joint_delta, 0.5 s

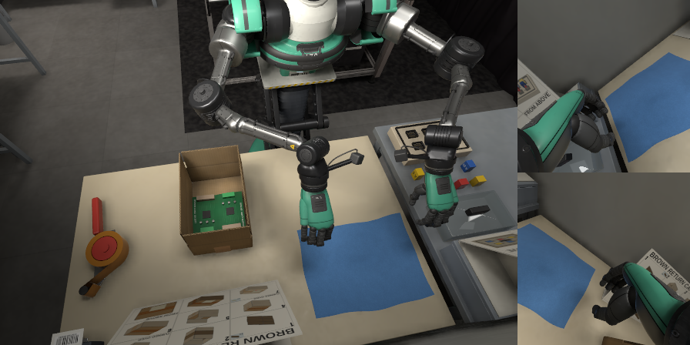R joints 83 29 -67 78 49 -78 45, 656 -114 1003, 0 -1 -100, 100 0 0, 40, tips 15 20 124, 21 74 126, 4 74 125, -12 74 122, -28 76 109. L joints 92 39 -84 81 60 -67 46, 654 172 986, -1 1 -100, -100 0 1, 39, tips 15 -20 124, 21 -74 126, 4 -74 126, -13 -75 122, -27 -77 109. Torso joints 259. Base. Camera 886 -307 1711, -50 9 -86, 17 99 0

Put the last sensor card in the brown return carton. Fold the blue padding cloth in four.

R480431467355482603471501t500500500i500500500m500499500r500500500l500500500 L462433479357494586455499t500500500i500500500r500500500l500500500 B500500500
